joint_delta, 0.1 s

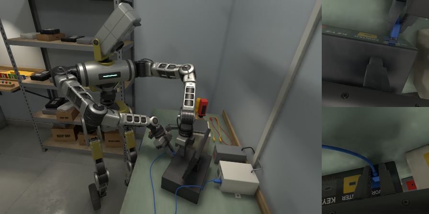R joints 71 -14 -110 69 -144 53 -103, 452 210 29, 54 34 -77, -54 84 0, 14. L joints 98 33 -124 78 -76 63 -110, 523 219 87, 2 0 -100, -50 87 -1, 0. Torso joints 416. Base. Camera 1020 -239 697, -75 47 -47, 51 86 5

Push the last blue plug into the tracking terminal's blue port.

R500490501472508488485486 L480499494496500488497501 T499 B500500500
